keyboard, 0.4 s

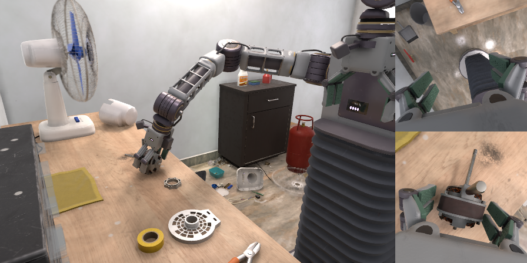R -167 449 875, -34 92 19, 49 0 87, 104. L 331 167 551, 0 100 0, -51 0 86, 112. Camera 490, 0 36 93, 100 0 0

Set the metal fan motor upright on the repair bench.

R> a1 r5 w1 k7 l13
